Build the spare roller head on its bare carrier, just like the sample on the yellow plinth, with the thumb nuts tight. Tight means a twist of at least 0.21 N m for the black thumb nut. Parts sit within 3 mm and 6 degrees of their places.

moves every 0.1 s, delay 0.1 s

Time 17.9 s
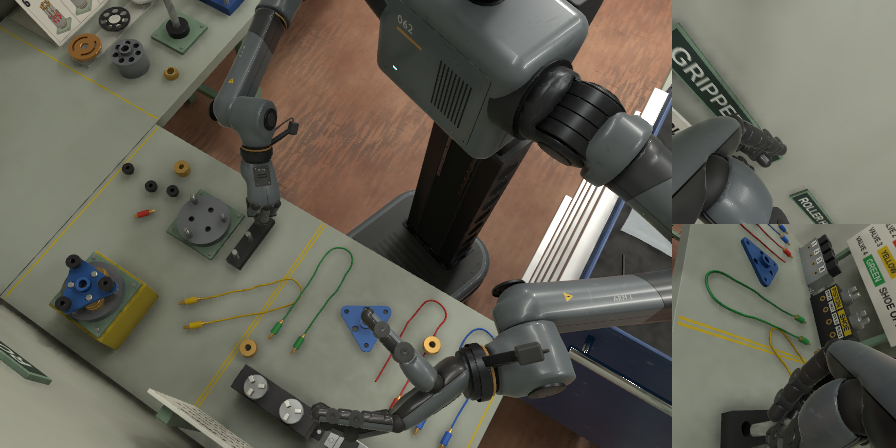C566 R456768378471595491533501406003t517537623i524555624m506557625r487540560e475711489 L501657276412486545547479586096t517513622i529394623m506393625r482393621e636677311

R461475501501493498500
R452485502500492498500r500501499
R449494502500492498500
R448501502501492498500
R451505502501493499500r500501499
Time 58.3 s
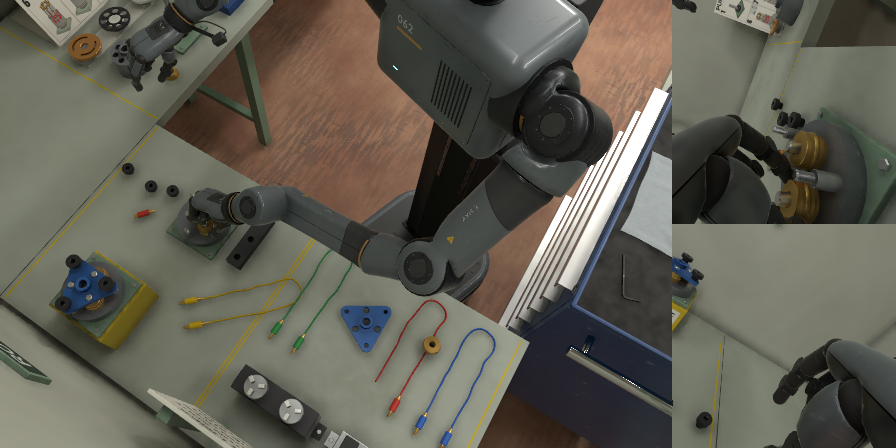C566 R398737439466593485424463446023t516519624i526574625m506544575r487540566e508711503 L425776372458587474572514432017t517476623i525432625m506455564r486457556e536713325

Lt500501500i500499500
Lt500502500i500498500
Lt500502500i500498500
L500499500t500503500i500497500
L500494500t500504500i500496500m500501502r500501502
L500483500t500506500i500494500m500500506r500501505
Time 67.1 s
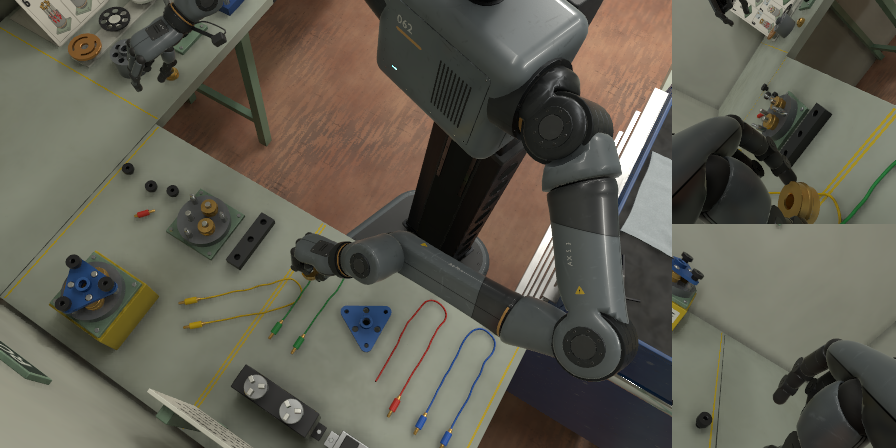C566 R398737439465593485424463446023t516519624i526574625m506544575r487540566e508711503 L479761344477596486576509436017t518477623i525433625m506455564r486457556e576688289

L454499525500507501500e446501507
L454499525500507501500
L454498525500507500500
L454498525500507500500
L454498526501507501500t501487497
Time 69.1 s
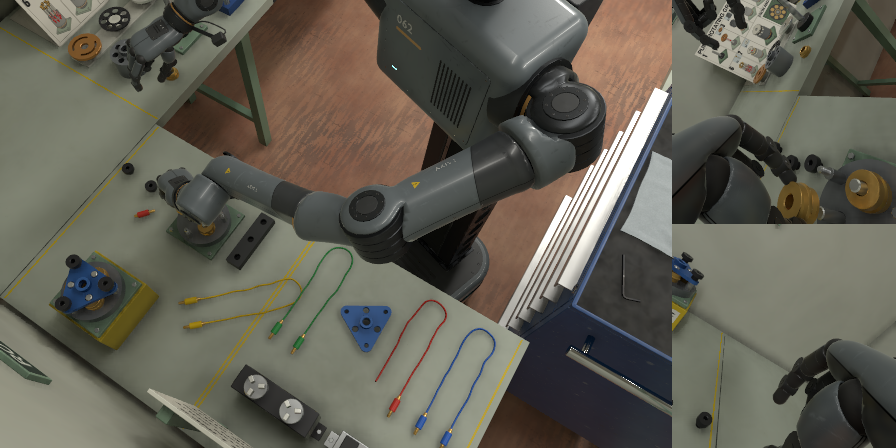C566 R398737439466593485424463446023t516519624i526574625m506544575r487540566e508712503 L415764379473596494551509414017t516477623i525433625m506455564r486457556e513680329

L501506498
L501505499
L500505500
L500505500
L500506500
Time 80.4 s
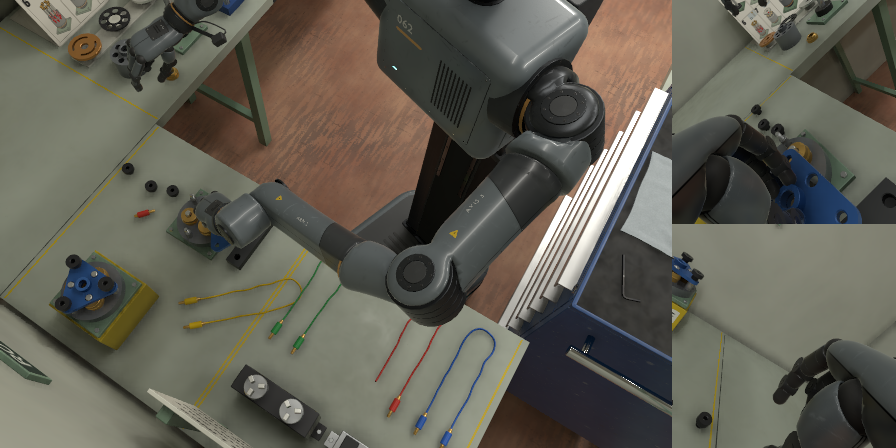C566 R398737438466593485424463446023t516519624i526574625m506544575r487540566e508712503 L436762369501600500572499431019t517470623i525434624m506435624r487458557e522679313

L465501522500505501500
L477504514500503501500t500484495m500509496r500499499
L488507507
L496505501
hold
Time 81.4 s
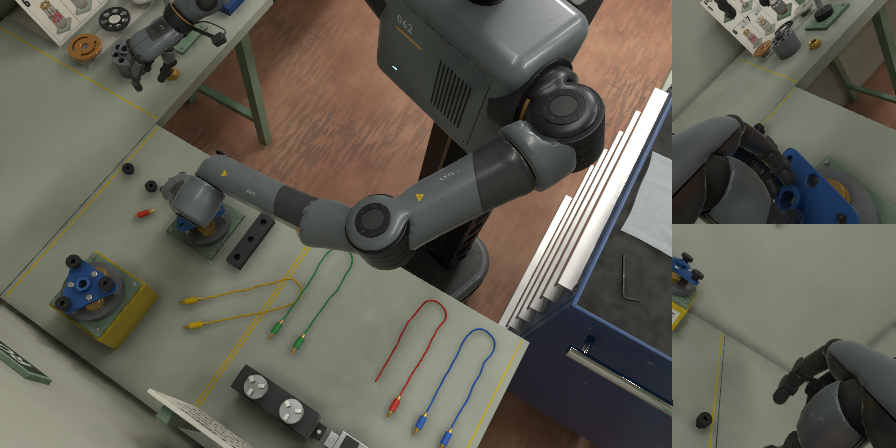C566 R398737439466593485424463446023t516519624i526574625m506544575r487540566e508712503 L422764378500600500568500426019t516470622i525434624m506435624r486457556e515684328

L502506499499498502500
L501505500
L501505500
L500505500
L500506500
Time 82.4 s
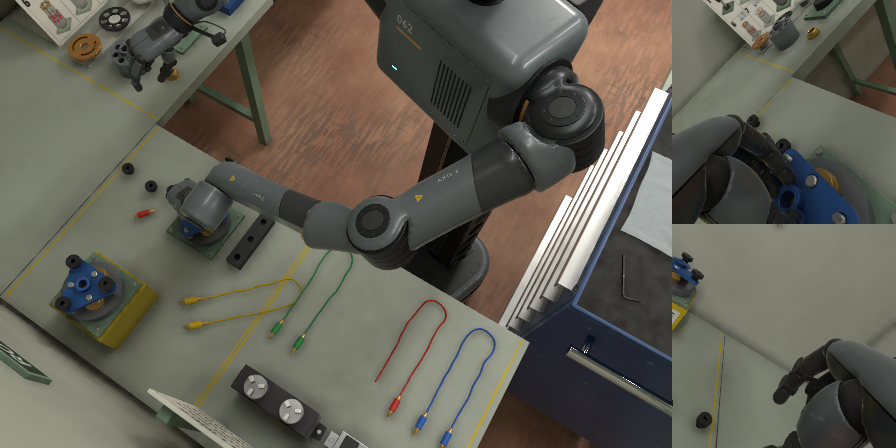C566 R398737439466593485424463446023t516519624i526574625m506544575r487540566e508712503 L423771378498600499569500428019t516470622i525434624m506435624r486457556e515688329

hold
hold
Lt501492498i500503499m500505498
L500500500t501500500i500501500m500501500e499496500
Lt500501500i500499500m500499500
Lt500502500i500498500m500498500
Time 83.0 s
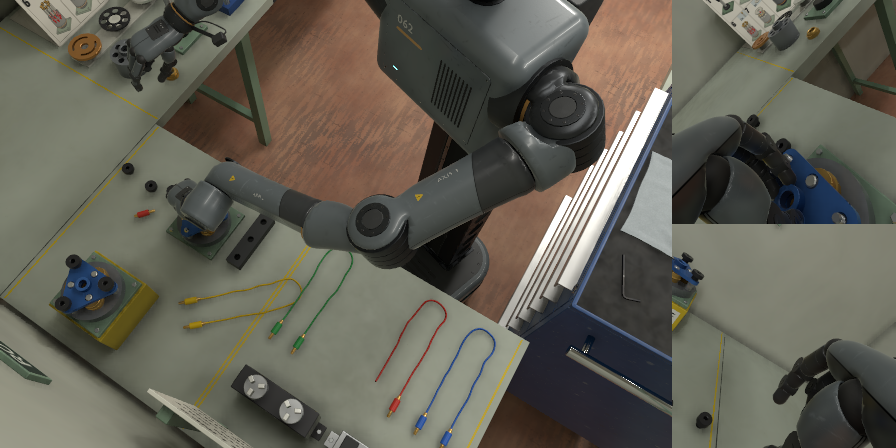C566 R398737439466593485424463446023t516519624i526574625m506544575r487540566e508711503 L423771378498600499569500428020t517471623i525433624m506434624r486457556e515687329

Lt499502500i500498500m500498500
Lt500503500i500497500m500497500
Lt499505500m500495500
Lt500506500i500499500m500495500
Lt500506501
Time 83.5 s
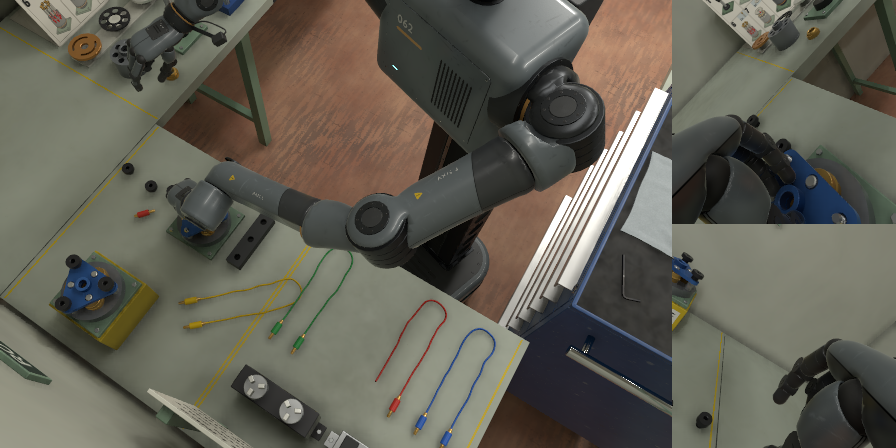C566 R398737439466593485424463446023t516519624i526574625m506544575r487540566e508711503 L423771378498600499569500428026t517473622i526430624m506431623r486457556e515687329

Rt500499500i500501500m500500501 L500500499t500506501m500496501
Rt500493501i501508501m500501509
Rt500482501i502520501m500511531 Lt499505501m500501500
Rt500474499i502524499m500540545
Rt501476497i502520498m500553537
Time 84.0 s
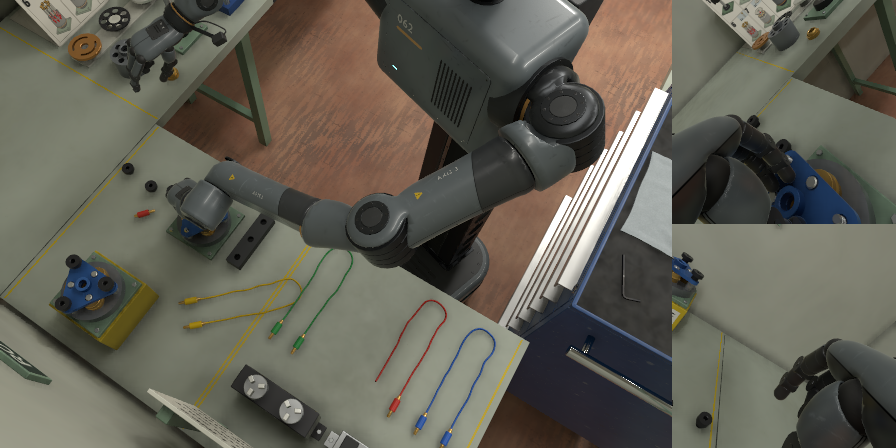C566 R398737439466593485424463446037t516511625i527584627m506545589r487540566e508711503 L423771378498600498569500428032t517477623i526430624m506427624r486457556e515687329

Ri501512498m500544516 Lt499501500m500501500
Ri501506498m500527502
Rm500513499
Lt500500501
Lt500499500
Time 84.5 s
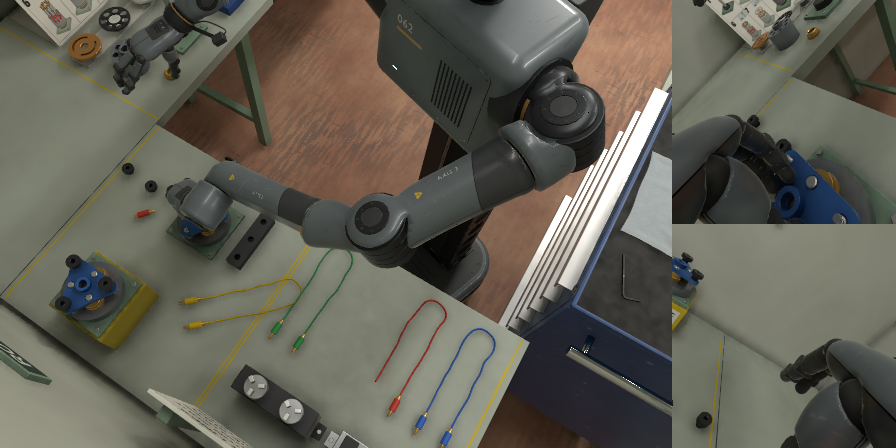C566 R398737439466593485424463446096t517488622i529603625m506605625r487540566e508711503 L423771378498600498569500428032t516478623i526430624m506429624r486457556e515687329

hold
R500503496500499499500t500512502i500497500m500494500 L500496499
R500509487502495497500t500518502i499492500m500489500 L500484500
R501515478504491496500t499517501i499491499m500487500 L503472497501498501500t500501500i500499500m500499500r500501503
R501519471505488494500t500513500m500487500 L510465489501494502500t501502500i500498500r500501505
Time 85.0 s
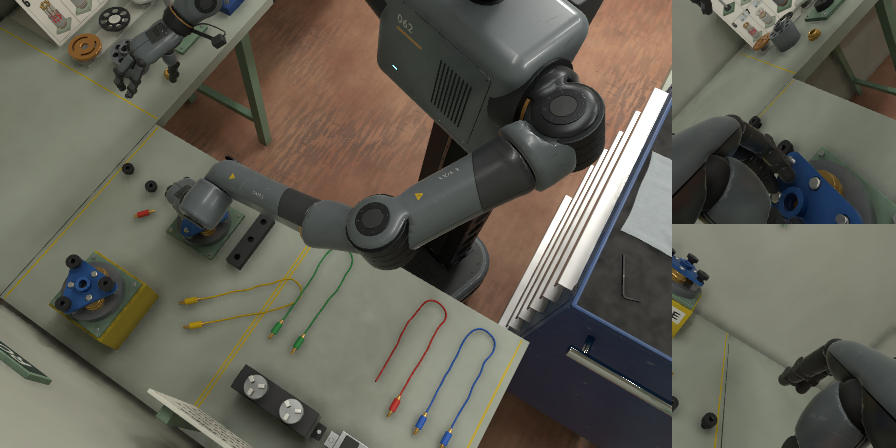C566 R399739436468594485425465443085t517498623i528597626m506601624r487540566e506712502 L423768378498600498569500428031t516477623i526430624m506429624r486457556e515685328

R502522466506487493500t500512500i499493499m500488500 L521467480500491503500t501502501m500498501r500501505
R502523463507486493500t500510500i499489500m500488500 L531475472501489504500r500501505
R502524463506486493500t500507500i499488500m500488500 L538483468502489504500r500501505
R502524464506486493500i499490500m500495500 L540489466502488504500i500499501r500501504
R502526466506486493500t500502500i500495500m500495500 L539492465501488504500r500501503
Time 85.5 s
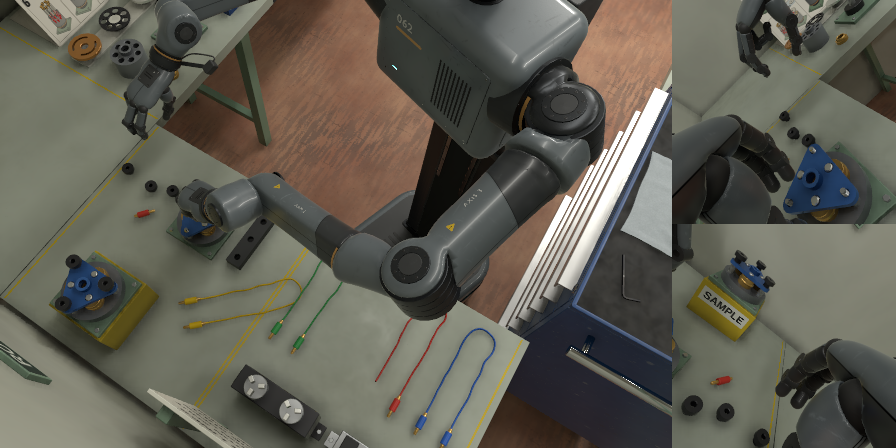C566 R400753416485598490441483421046t517516624i526579625m506579624r487540566e486713494 L437752364491600499581507442035t517479624i526428624m506427625r487459564e534678300

R502529469506486493500t499500500i500499500m500499500 L539493464500488504500e554511471
R501531474506486494500t500505500i500498500m500496500r500500499 L540494465500488504500e555508476
R501532479505487494500t500499500i500499500m500500501r500500501 L540495465501488504500e557507481
R501531485504491495500t500504500i500497500m500497500r500500499 L539495464501488504500e558506486
R501525493502496498500t500499500i500499500m500499500r500500501 L540494463500488504500e558502491
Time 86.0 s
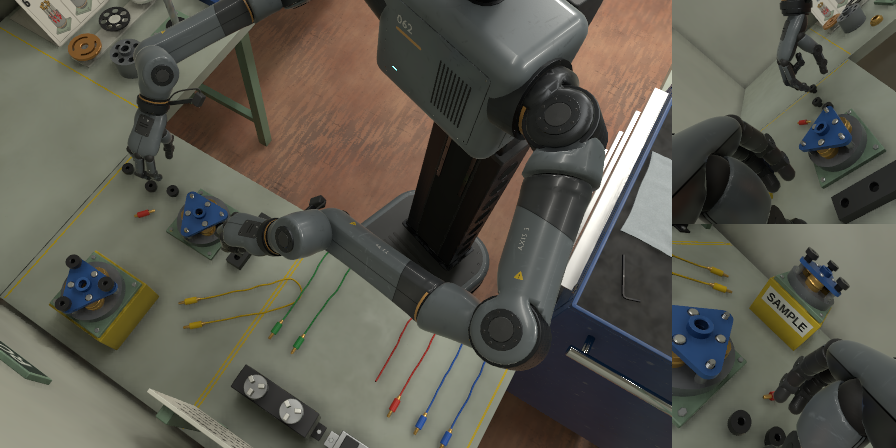C566 R401768403498600499460498408040t517519624i526575625m506576625r487540566e475715483 L456748347483599498591514461036t517479624i526427625m506427625r487460567e559682289

R501516498i500501500 L541494464500488504500e559498495
R501507500i500501500m500501500 L541494464500488504500e558494499
L540495464501488504500e556493504
L539495464501487504500e554488507
L539495464500487504500
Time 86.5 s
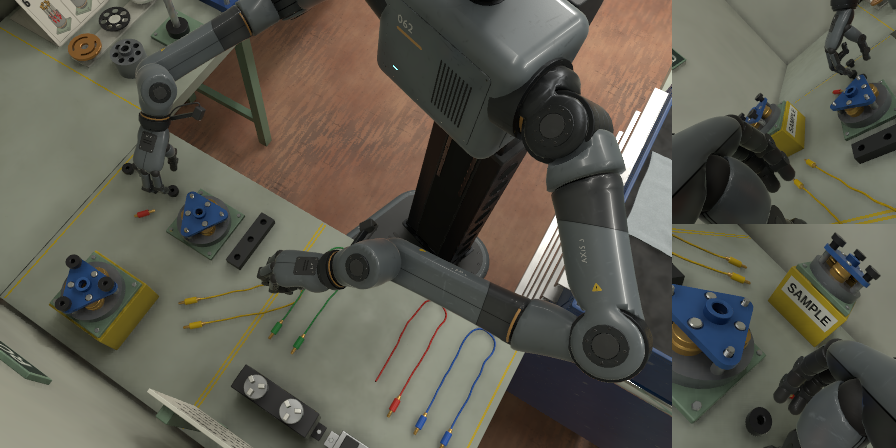C566 R401776401500600501463501407040t517518624i526575625m506575625r487540567e474717479 L479743325475597494596524485036t517479624i526427625m506427625r487460567e596679288

L539495463500488504500
L540495463501488504500
L540495464501488504500
L538495466500488504500
L535496468500489504500e525470517
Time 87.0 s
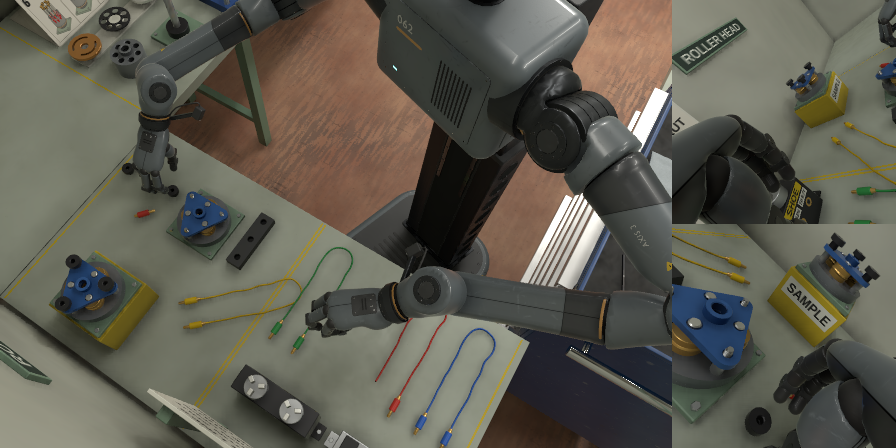C566 R401776401500600501463500407040t517518624i526575625m506575625r487540567e474717479 L498740308469595490595531505036t517479624i526427625m506427625r487460567e617669295

L531497471500490503500e516466513
L526498475500492502500e509469510
L520498481501494502500e504475508
L511500490e499485503
R500500500 Le499494500
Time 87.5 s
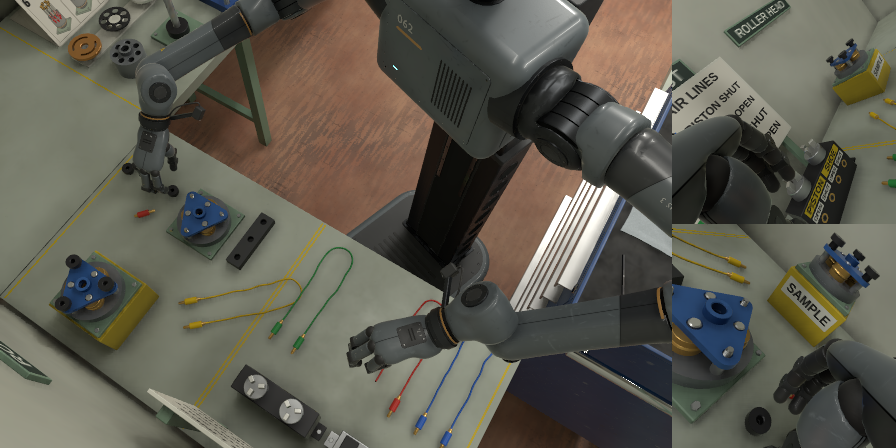C566 R401776401500600501463500407040t517518624i526575625m506575625r487540567e474717479 L513737294466593484590537521036t517479624i526427625m506427625r487460567e625653302

L500499498
hold
hold
R501505496
R502510492
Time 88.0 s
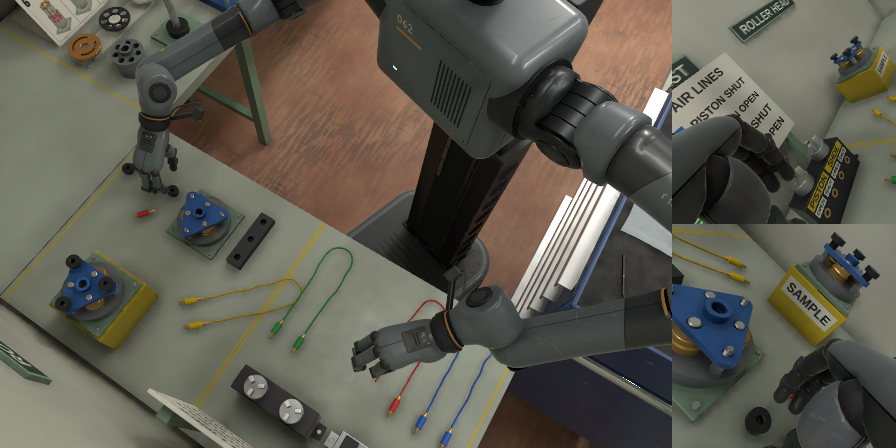C566 R401776401500600501463500407040t517518624i526575625m506575625r487540567e474718478 L514737293466593485590537522036t517479624i526427625m506427625r487460567e624651302

R503514491
R502515493t500503500i500497500m500497500
R501514496t500505500i500495500m500495500
R501512498t500505500i500495500m500495500
R501508500t500505500i500495500m500495500
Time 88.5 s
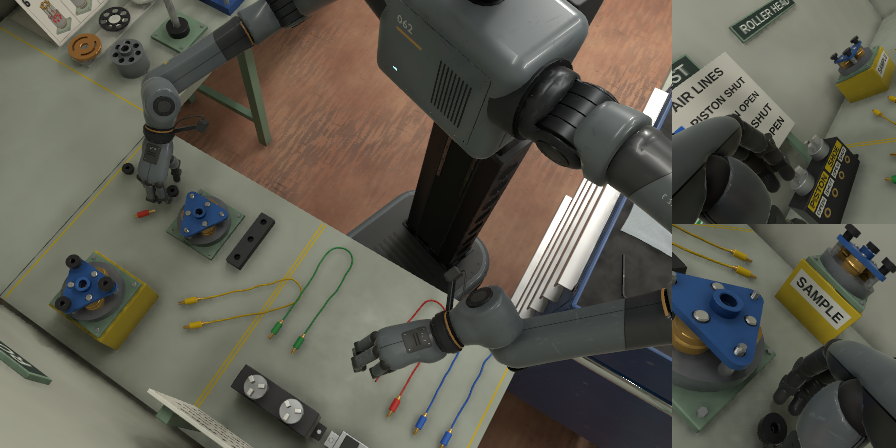C566 R402784397500600501463501407033t517522624i526571625m506572625r487540567e474720474 L514737293466593485590537522036t517479624i526427625m506427625r487460567e624651302

Rt500504500i500495500m500495500
Rt500504500i500495500m500495500
Rt500504500i500495500m500495500
Rt500504500i500495500m500495500
Rt500503499i500498499m500498499
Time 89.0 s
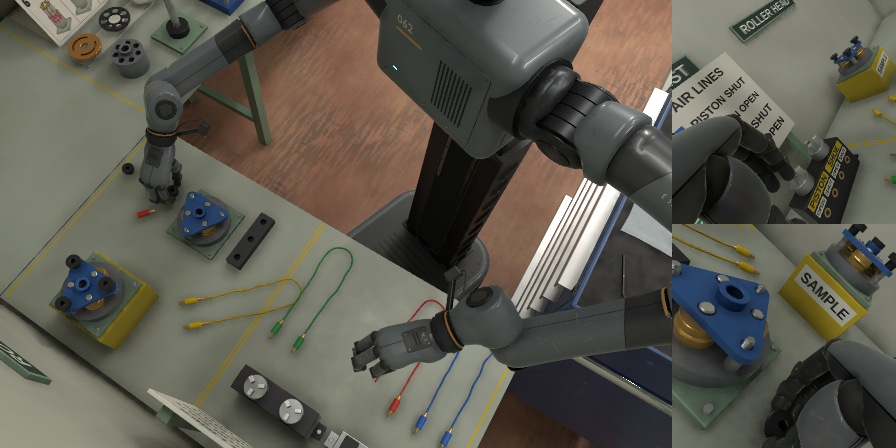C566 R402785397500600501463500407022t517526624i525565625m506565625r487540567e474720474 L514737293466593485590537522036t517479624i526427625m506427625r487460567e624651302

Rt501511497i500495498m500496497r500500498
Rt502519494i499492497m500493496r500500497
Rt502520494i499491497m500491496r500500497
Ri499490497m500491497r500500497
R500498500r500500497
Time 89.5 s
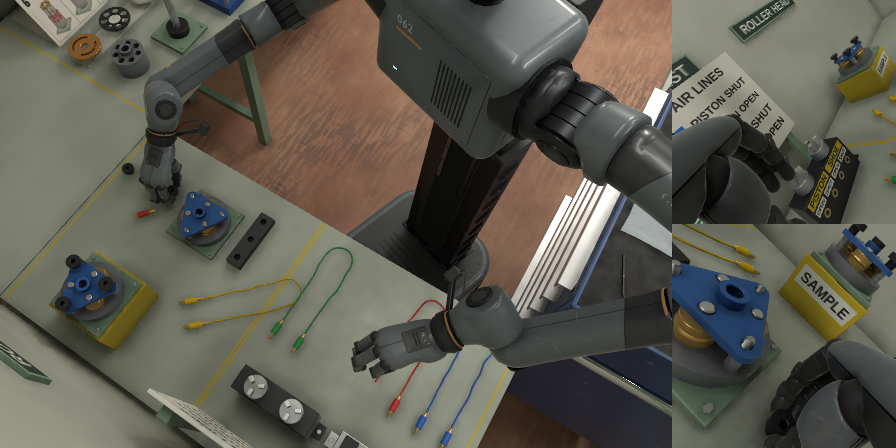C566 R402785398500600501463501407019t517528623i525564624m506564624r487540564e474720474 L514737293466593485590537522036t517479624i526427625m506427625r487460567e624651302

R500490500r500500497
R500479500500498500500r500500497
R501466499500493500500
R503458498500488500500r500501497
R509454495500484500500
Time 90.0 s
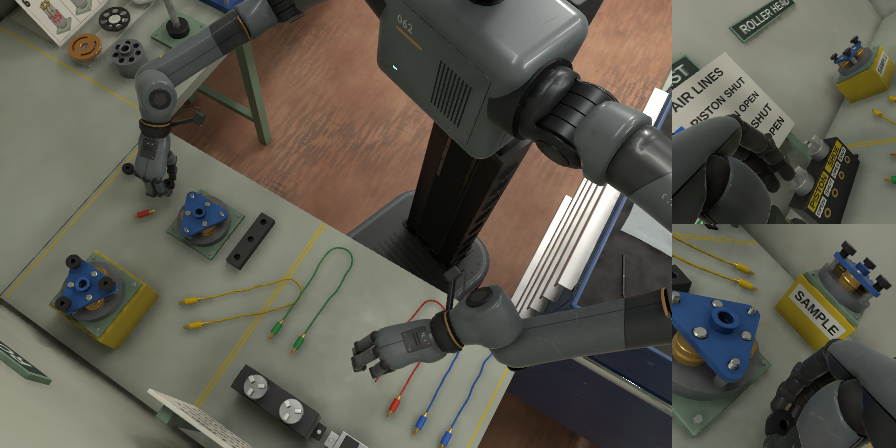C566 R403772397499600501472500404019t516528623i525564624m506564624r487541559e471716478 L514737293466593485590537522036t517479624i526427625m506427625r487460567e624651302

R518457491500482500500
R527472485500482499500r500501499
R533489482500485499500
R526502486500491500500
R515508492
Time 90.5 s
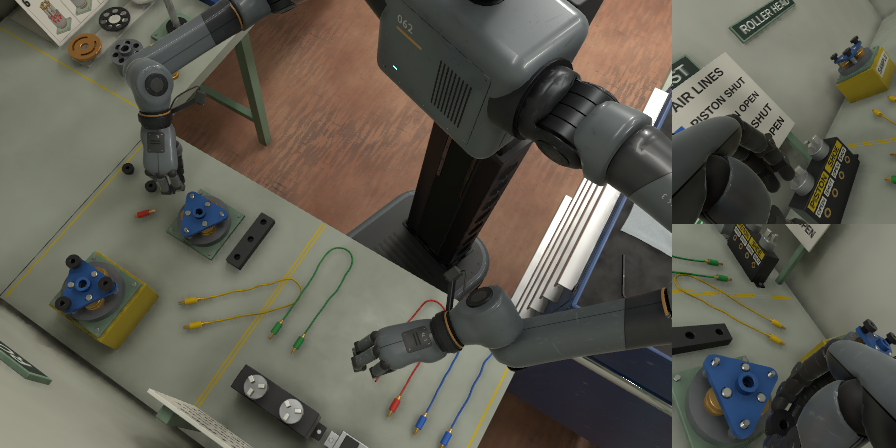C566 R416760390499600501499501400019t516528623i525564624m506564624r487542557e469714479 L514737293466593485590537522036t517479624i526427625m506427625r487460567e624651302

R506506497
R501502500500500499500
R500500500
hold
hold
hold
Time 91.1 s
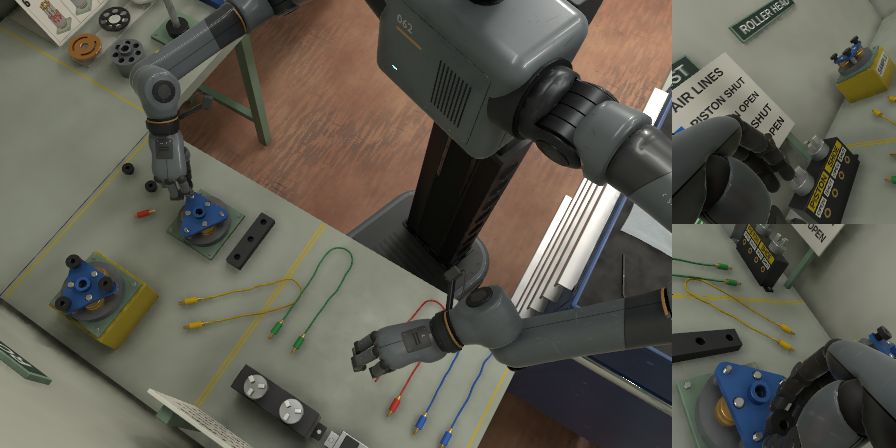C566 R417762389500600501500501400019t516528623i525564624m506564624r487542557e470714479 L514737293466593485590537522036t517479624i526427625m506427625r487460567e624651302

R500503500
R500506499e503505497
R500508499
R500508499
R500507499
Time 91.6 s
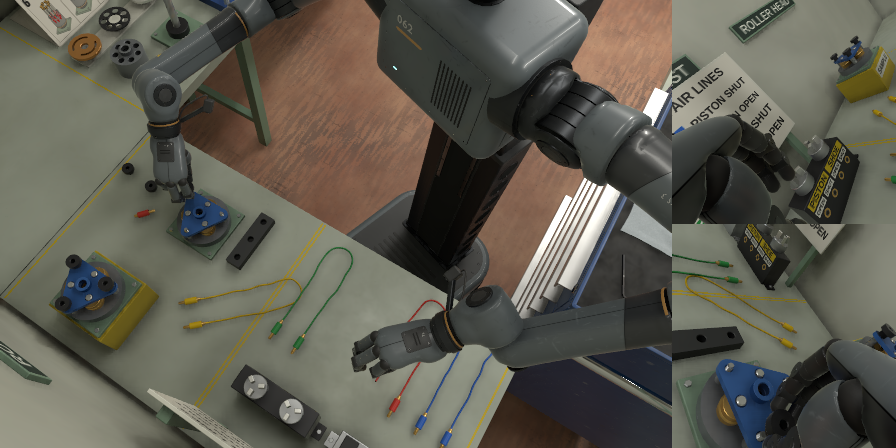C566 R417765389500600501500501400019t516528623i525564624m506564624r487542557e471716478 L514737293466593485590537522036t517479624i526427625m506427625r487460567e624651302

R501507499
R501506500
R500505500
R499504500
R500503500
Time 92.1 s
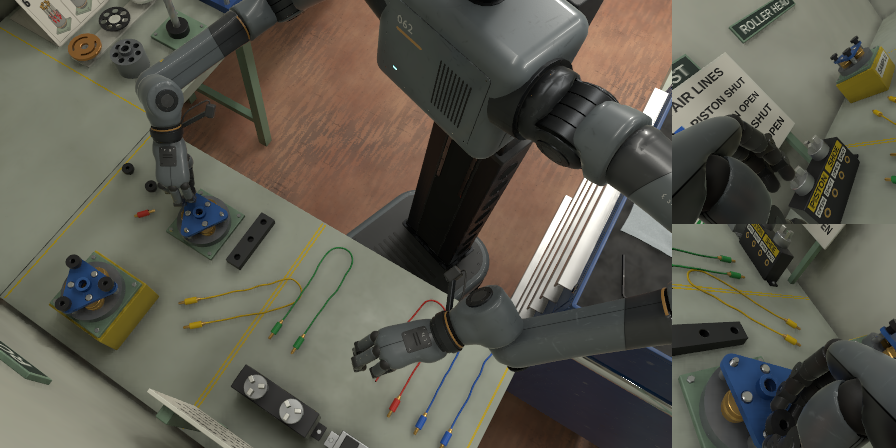C566 R417768388500600501500501400019t516528623i525564624m506564624r487542557e471717477 L514737293466593485590537522036t517479624i526427625m506427625r487460567e624651302

R500503500
R500502500
R500501500
hold
hold
Re496494504
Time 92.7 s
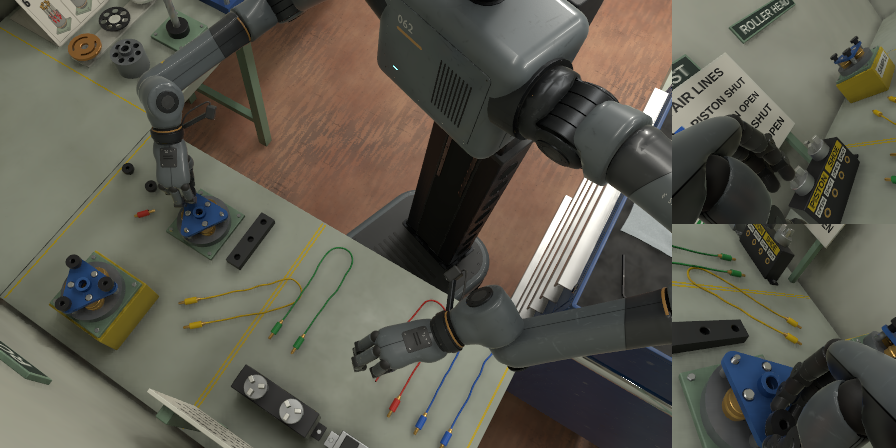C566 R417769389500600501500501400019t516528623i525564624m506564624r487542557e471717477 L514737293466593485590537522036t517479624i526427625m506427625r487460567e624651302

R500501499e487482510
Re481473513
Re479469512
Re480469509
R501500499e482470506
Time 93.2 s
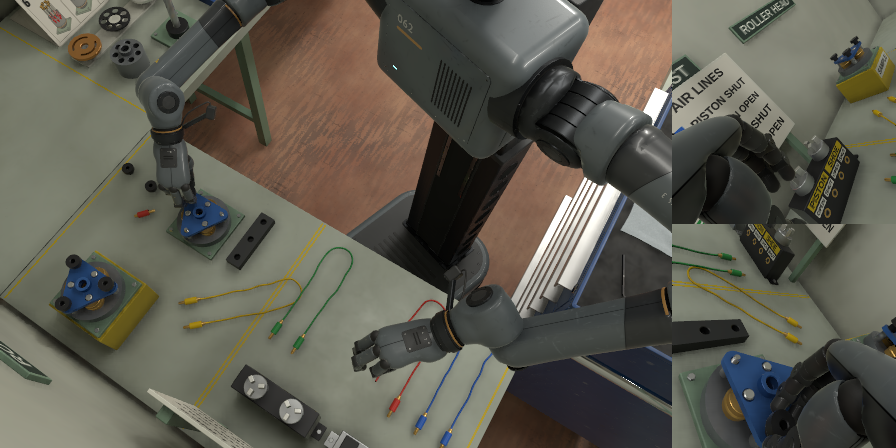C566 R417769389500600501500501400019t516528623i525563624m506564624r487542557e462703482 L514737293466593485590537522036t517479624i526427625m506427625r487460567e624651302

Re483471503
Re484472500
Re485473498
R501501498e486474497
Re487476495
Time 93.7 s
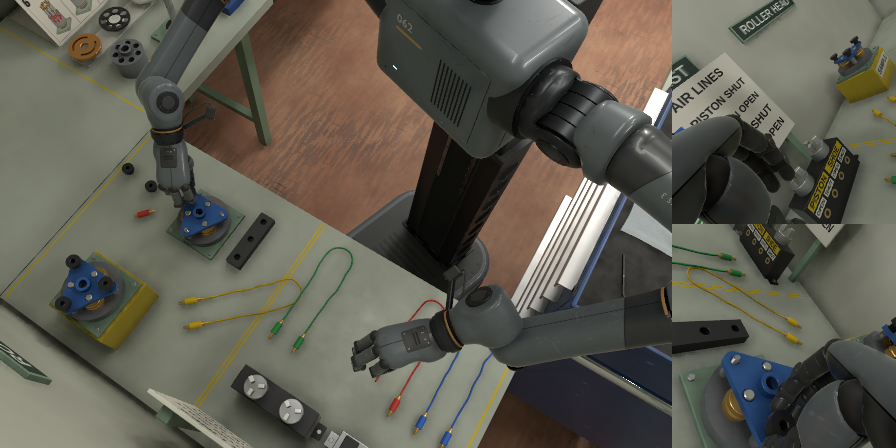C566 R417769389500600501500501400019t516528623i525563624m506563624r487542557e453688482 L514737293466593485590537522036t517479624i526427625m506427625r487460567e624651302

Re489479494
Re490480493
Rt504520494i499492498r500501499e491481493
Re492482493
Re493484493
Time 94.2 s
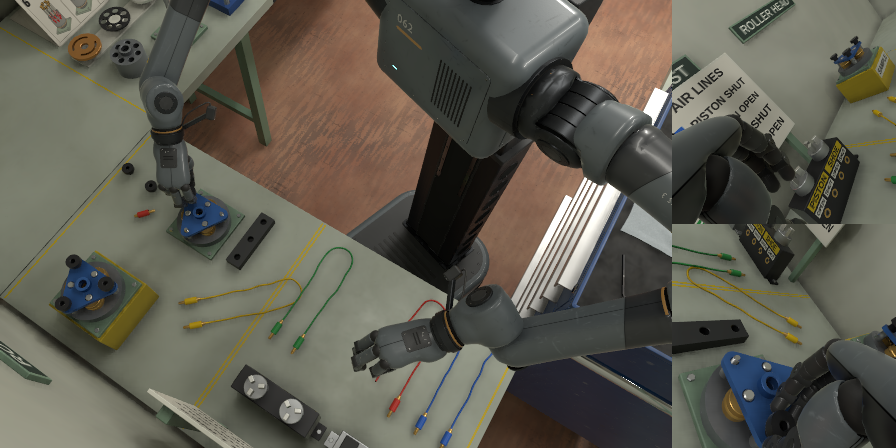C566 R417769389500600501499501400019t517527623i525563624m506563624r486543556e448676479 L514737293466593485590537522036t517479624i526427625m506427625r487460567e624651302

Re493484492
Re494485492
R502501498500499500500e494486491 L500500500
Re495486492
Re495489492
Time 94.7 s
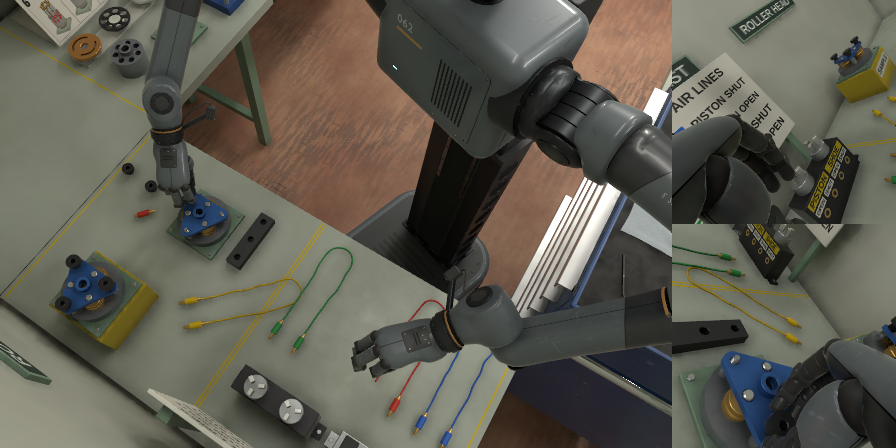C566 R417769389500600501499501400019t517527623i525563624m506563624r486543556e445668475 L514737293466593485590537522036t517479624i526427625m506427625r487460567e624651302

Re496487492
Re495487491
R502501498499505500500
R502500498499518500500
R502500498500532500500
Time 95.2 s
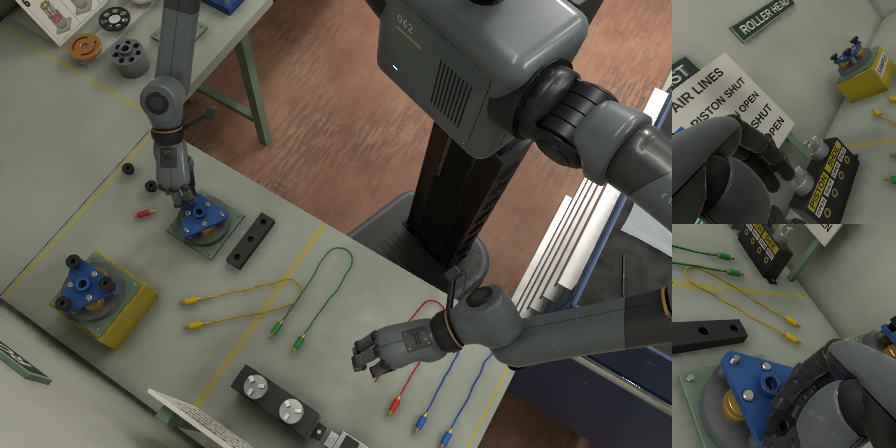C566 R417769389500600500492500400019t517528623i525563624m506563624r486543556e444662473 L514737293466593485590537522036t517479624i526427625m506427625r487460567e624651302

R502500497500544500500e499488497
R501500497499551500500
R502500497500553500500
R502500497500553500500
R502500497500553500500e491513475
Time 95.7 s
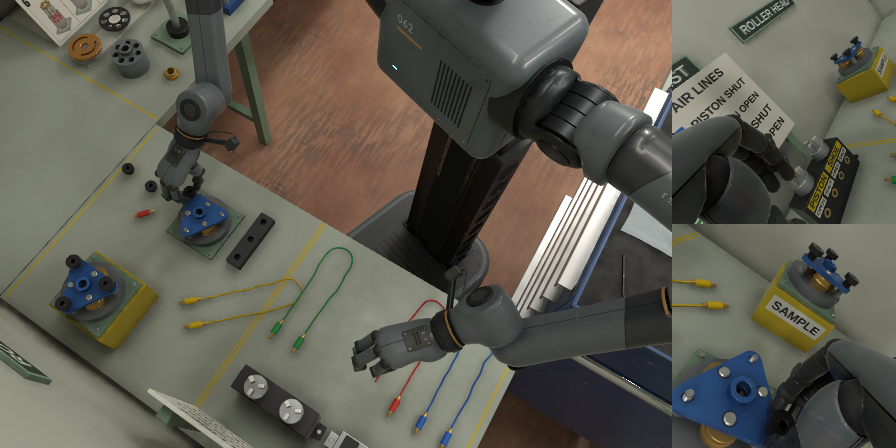C566 R417769389500600500418500443019t517528623i525563625m506564624r486543556e442662469 L514737293466593485590537522036t517479624i526427625m506427625r487460567e624651302

R502500498500553500500
R502501498500554500500e491517464
R502501498500554500500 L500500500
R502501498500553500500
R502501498500549499500t501510497i500494498m500496498e498517468
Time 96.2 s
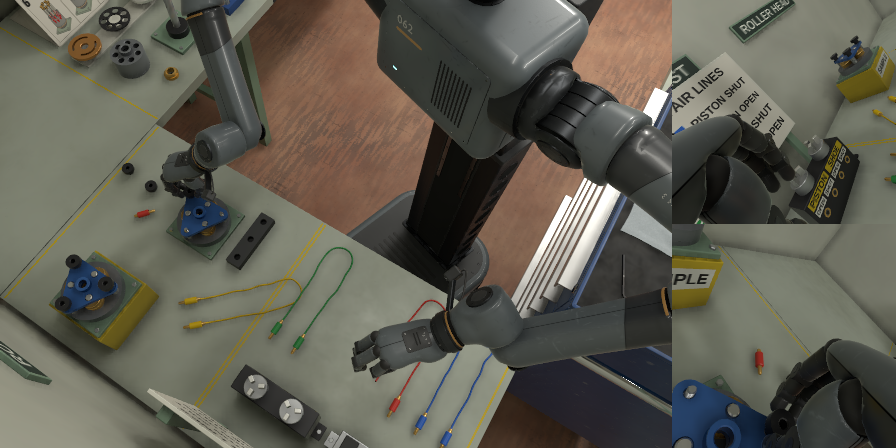C566 R416769389500600500404500529019t518528623i525564625m506564624r486543556e438668455 L514737293466593485590537522036t517479624i526427625m506427625r487460567e624651302

R502501498500541499500t500501500i500499500m500499500
R502501498500529500500t500499500i500501500m500501500
R503501498500514500500t500499500i500501500m500501500
Rt500498500i500502500m500502500
Rt500497500i500502500m500502500
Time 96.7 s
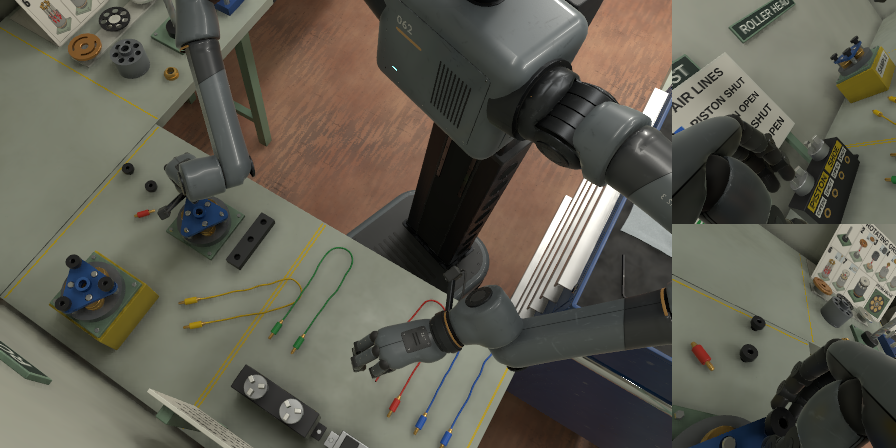C566 R417769389500600501441499581023t518527623i525567625m506566625r486543556e438675445 L514737293466593485590537522036t517479624i526427625m506427625r487460567e624651302

Rt500494500i501506499m500507500r500499503
Rt500496500i501506499m500506500r500499505
Rm500504500r500499505
R499499499500499500500i500501500r500499505
R499499499500488500500r500499505
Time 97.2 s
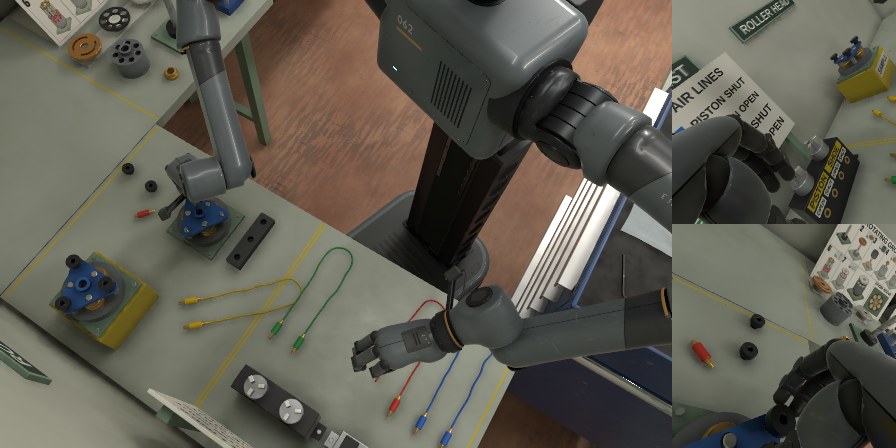C566 R417769389500600501441499581035t517522623i526574624m506573625r487542561e438675445 L514737293466593485590537522036t517479624i526427625m506427625r487460567e624651302

R499499500500475500500t499499500i500499500r500499504e499489512
R499498501500462500500r500499503
R499498501500453500500
R500499501499449500500e503482532
R500499500499447500500
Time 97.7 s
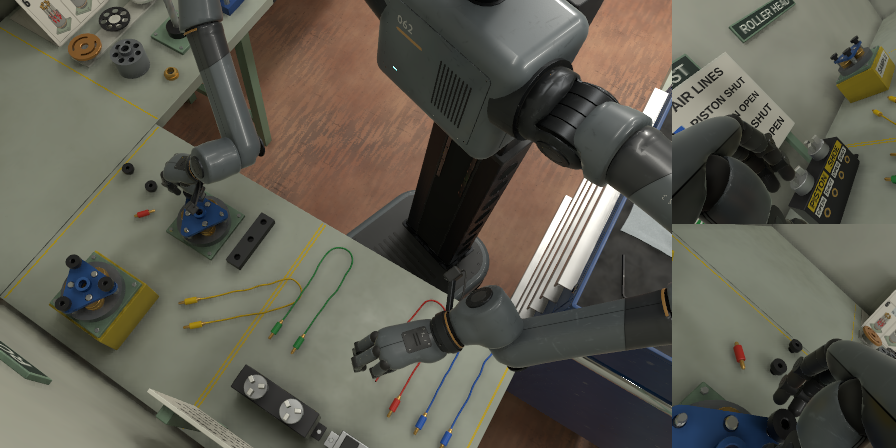C566 R416768388500600501405500530036t517521623i526573624m506573625r487540567e438667456 L514737293466593485590537522036t517479624i526427625m506427625r487460567e624651302

R500499500499447500500
R501500501499448500500e510486532
R501500501499447500500
R501500501499447500500
R500500501500448500500
